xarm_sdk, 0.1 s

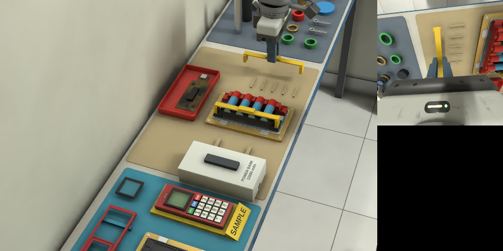R 600 -123 59, -1 0 -100, 9 100 0, 11. Camera 387 948 896, 28 -66 -70, -95 -32 -7
arm.set_servo_cartesian([599.9, -122.6, 58.5, -179.7, -0.5, 175.1])
arm.set_gripper_position(85)

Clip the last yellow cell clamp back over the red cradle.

arm.set_servo_cartesian([604.1, -75.3, 72.3, -179.8, -0.5, 175.1])
arm.set_gripper_position(0)
